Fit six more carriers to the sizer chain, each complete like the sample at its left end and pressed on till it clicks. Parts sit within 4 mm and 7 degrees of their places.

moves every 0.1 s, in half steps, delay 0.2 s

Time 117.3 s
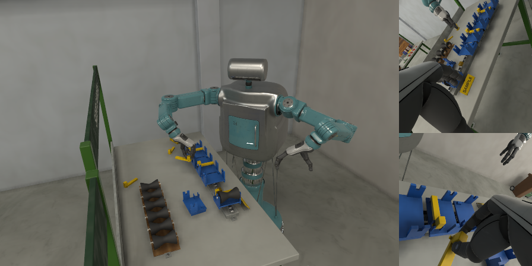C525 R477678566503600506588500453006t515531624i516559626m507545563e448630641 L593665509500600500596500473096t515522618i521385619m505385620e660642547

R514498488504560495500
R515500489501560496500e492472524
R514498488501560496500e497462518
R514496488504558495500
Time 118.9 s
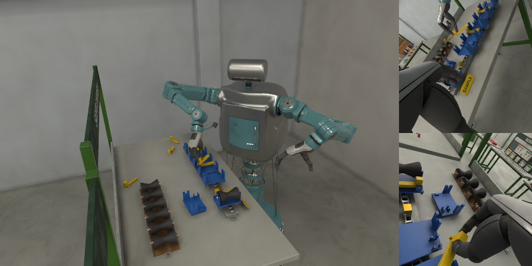C525 R490677555517598488441500419006t515531624i516559626m507545563e453610639 L593665509500600500596500473096t515522618i521385619m505385620e659643547

R518502488497558498500e546492447
R518500488495558496500e548498448
R514516491497550498500e541512453
R510538493498534499500t503513496e530524462
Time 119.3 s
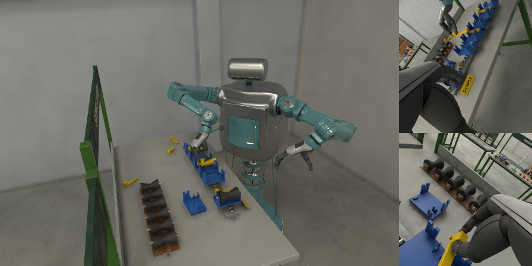C525 R493677553512597480413500450006t515531624i516559626m507545563e461609628 L593665509500600500596500473096t515522618i521385619m505385620e660642547

R504544498497520500500e519524474
R500526500
hold
hold
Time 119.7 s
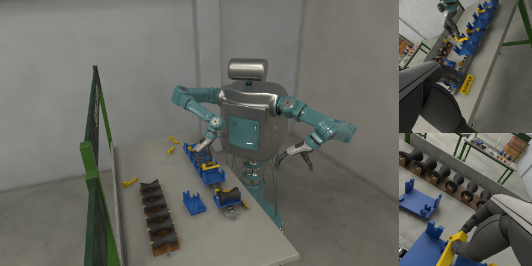C525 R495683551508597475404500471006t517531624i516559626m507545563e467613620 L593665509500600500596500473096t515522618i521385619m505385620e660642547

hold
R503508502500494503500
R503516502500490503500
R503516502499492502500
R500510500
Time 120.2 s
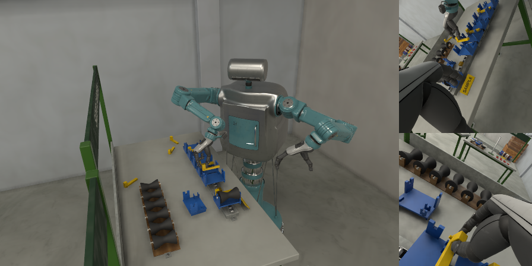C525 R495684552507597475405499470006t517531624i516559626m507545563e467613620 L593665509500600500596500473096t515522618i521385619m505385620e659643547

R500508500
R500506500
R499506504
R498504506502500501500
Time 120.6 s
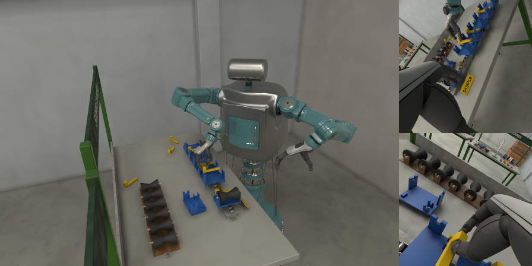C525 R495687552507597475406498467006t517531624i516559626m507545563e467615620 L593665509500600500596500473096t515522618i521385619m505385620e659643547

R498504499511500505500t501512496
R501504491521500508500
R505506486529500508500
R507510487530500509500
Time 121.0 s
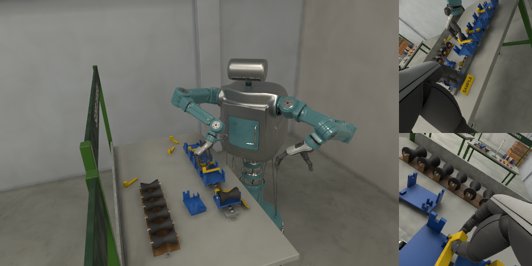C525 R495688552505598480406498466006t517531624i516559626m507545563e469615618 L593665509500600500596500473096t515522618i521385619m505385620e659643547

R504510491524500508500
R502510494514500505500
hold
R500502500502500501500
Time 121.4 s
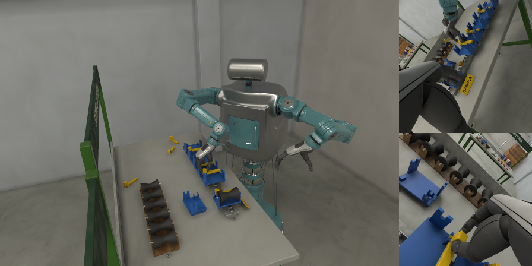C525 R495690551500600497406499466006t517531624i516559626m507545563e475616613 L593665509500600500596500473096t515522618i521385619m505385620e659643547

hold
hold
Rt500509498i501490497
Rt500503499i500497499
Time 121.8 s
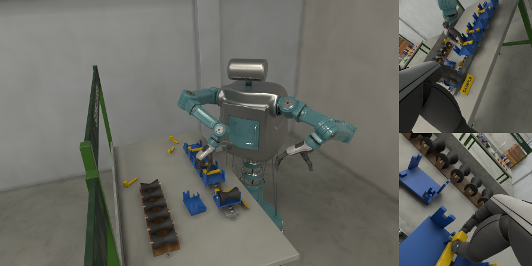C525 R495690550499600500406499466006t517531624i516559626m507545563e476617612 L593665509500600500596500473096t515522618i521385619m505385620e659643547

Rt500499500i500501500
Rt500499500
Rt500498500i500502500
Rt500498500i500502500
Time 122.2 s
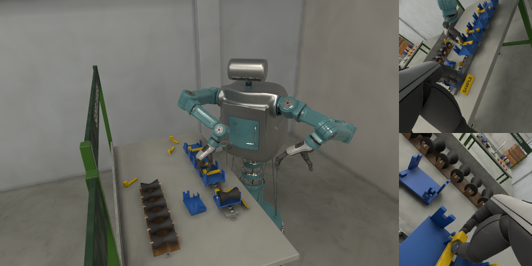C525 R495690550499600500406499466008t516530624i516560626m507545563e476617612 L593665509500600500596500473096t515522618i521385619m505385620e659643547

Rt500495500i500507500m500500502
hold
Rt499498500m500499507
Ri499502499m499500506
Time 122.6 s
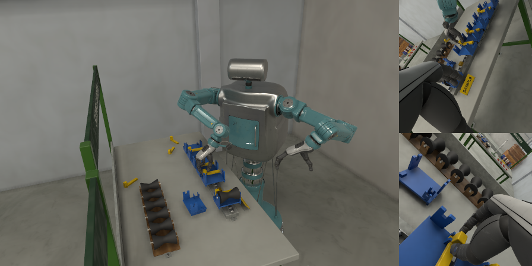C525 R495690550499600500406499466013t516526624i516565626m507545564e476617612 L593665509500600500596500473096t515522618i521385619m505385620e659643547

Rm499500506
Rm500500502
Rm500500502
Rm500500502
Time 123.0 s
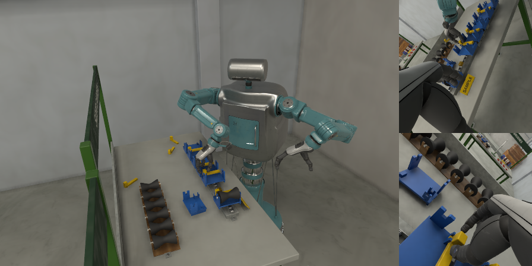C525 R495690550499600500406499466016t515525624i515568625m506544570e476617612 L593665509500600500596500473096t515522618i521385619m505385620e659643547

hold
Rm500500502
R500488500m500500502
R500466500e501476506
R500448500e499464512
R500442500m500500501e500466510
R500456500e499476509
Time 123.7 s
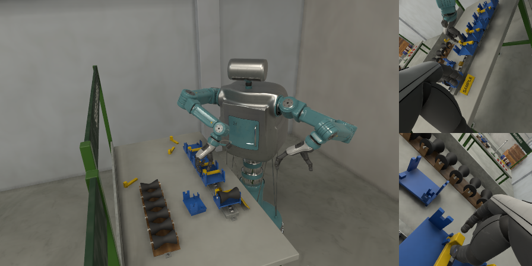C525 R495687550499600500406499466016t515525624i515568625m506544573e476615613 L593665509500600500596500473096t515522618i521385619m505385620e659643547

R500480500
hold
hold
hold
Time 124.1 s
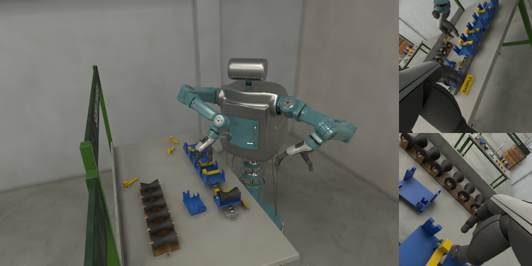C525 R495679550499600500406499466016t515525624i515568625m506544574e476610614 L593665509500600500596500473096t515522618i521385619m505385620e660642547

Rt500496501i500505502m500500504
Rt499485503i500518503m499505523
Rt500472501i503528501m497528544
Rt500468498i505528498m497551545
Rt501476496i506521496m498552528
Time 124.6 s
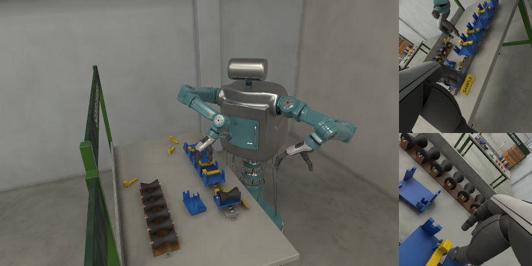C525 R495679550499600500406499466030t515517626i515579628m507544588e476610614 L593665509500600500596500473096t515522618i521385619m505385620e660642547

Rt500486497m501540509
Rm501520501
hold
hold
